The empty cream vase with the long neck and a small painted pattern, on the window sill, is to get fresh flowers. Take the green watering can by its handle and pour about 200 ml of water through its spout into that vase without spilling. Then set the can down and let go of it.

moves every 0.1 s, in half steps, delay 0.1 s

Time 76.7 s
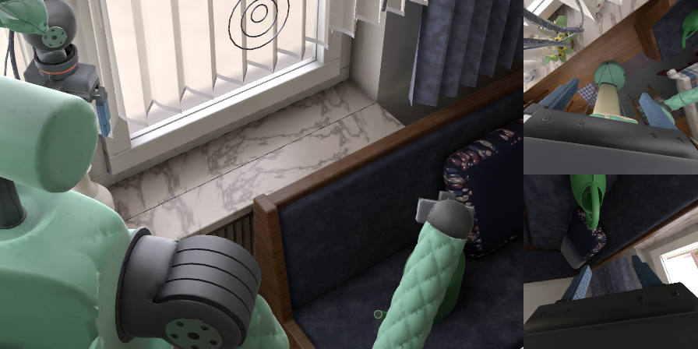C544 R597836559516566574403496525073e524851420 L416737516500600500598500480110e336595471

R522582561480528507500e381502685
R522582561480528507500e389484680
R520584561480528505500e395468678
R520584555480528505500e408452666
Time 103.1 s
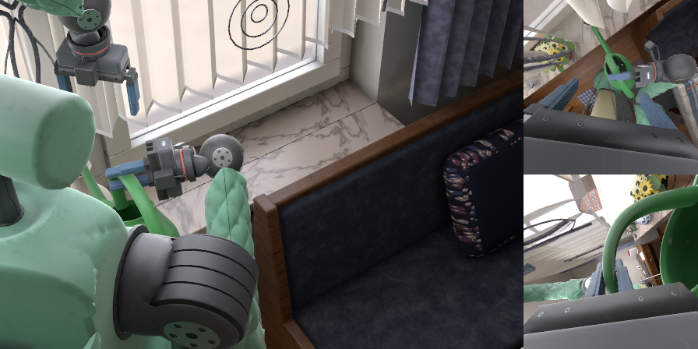C544 R425773521402509482511598486019e490856437 L428734527498600505598503479110e350594473

R504498498498500498500e497496526
R502498498e497498526
R502498498498500500500e495496524
Re495496524
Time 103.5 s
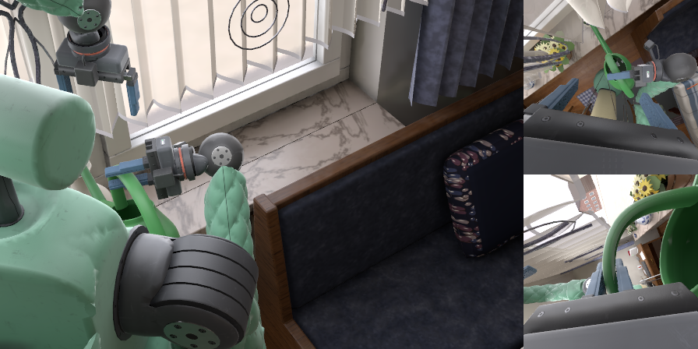C544 R425773521402509482511598486019e490856437 L428734527498600505598503479110e350594473

hold
hold
hold
hold
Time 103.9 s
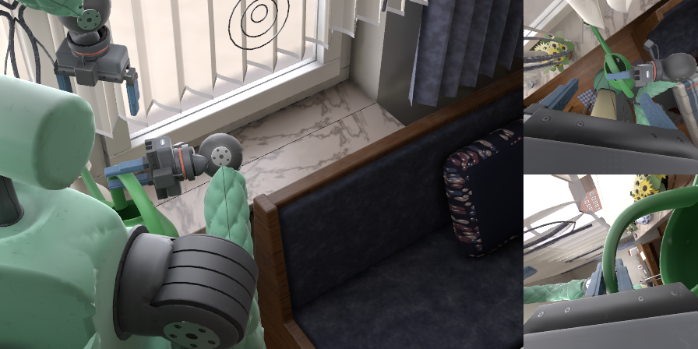C544 R425773521402509482511598485019e490856437 L428734527498600505598503479110e350594473

hold
hold
hold
hold
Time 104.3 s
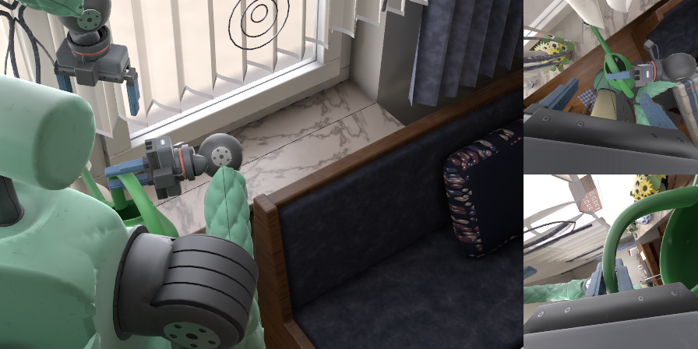C544 R425773521402509482511598485019e490856437 L428734527498600505598503479110e350594473

R500496500496500498500
R498494504494500496500
R496494508494500496500
R494494510496500496500
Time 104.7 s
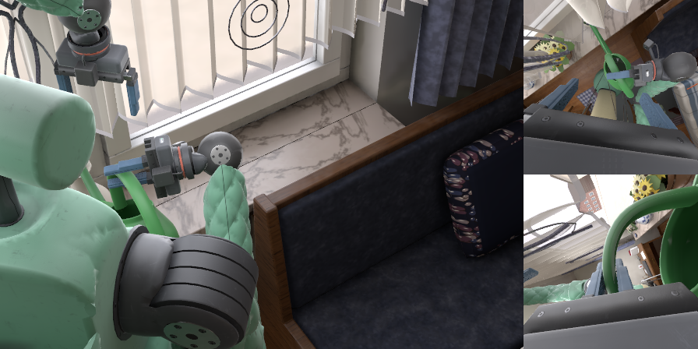C544 R424772522402509482512598483019e491855439 L428734527498600505598503479110e350594473

R492492510494500496500
R492490512492500494500
R494490510492500494500
R494492508496500496500
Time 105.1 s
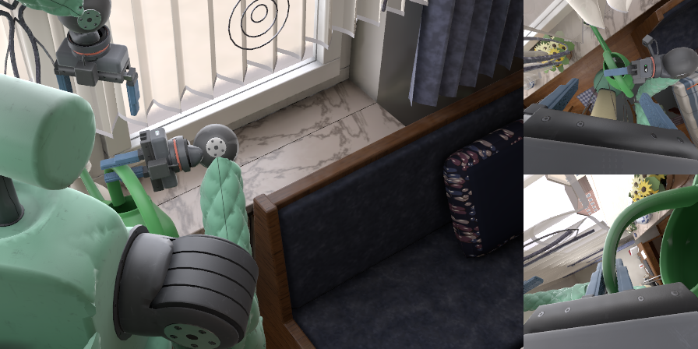C544 R422771525402511481515597479019e491854444 L428734527498600505598503479110e350594473

R496492508496500498500
R496492506494500496500
R498494504
R500496502494502496500
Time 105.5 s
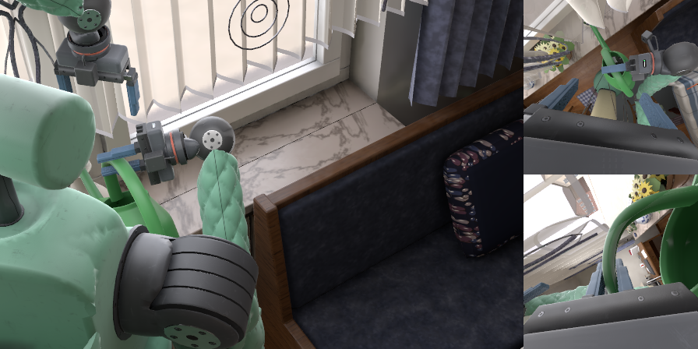C544 R421769527403512481517596477019e491853448 L428734527498600505598503479110e350594473

hold
hold
hold
hold
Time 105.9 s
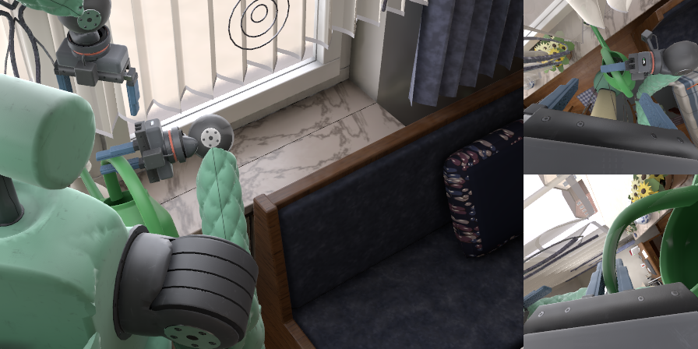C544 R420769528403513482517595475019e491853448 L428734527498600505598503479110e350594473

hold
hold
hold
hold
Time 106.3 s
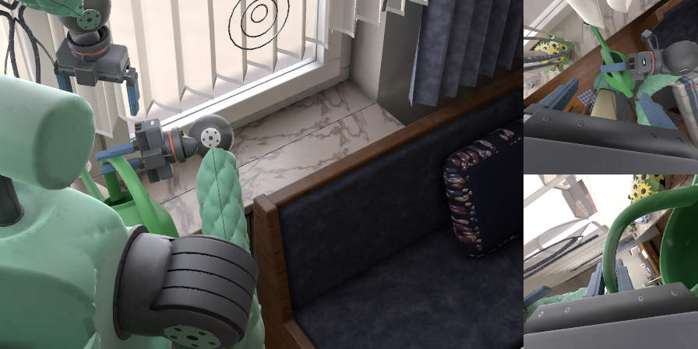C544 R420769528403513482517595475019e491853448 L428734527498600505598503479110e350594473

hold
hold
hold
hold
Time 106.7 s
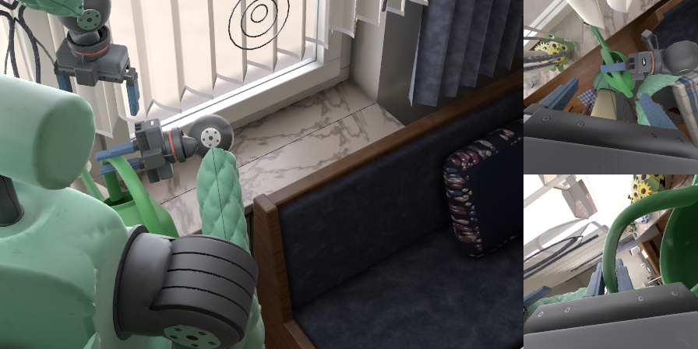C544 R420769528403513482517595475019e491853448 L428734527498600505598503479110e350594473

hold
hold
hold
hold
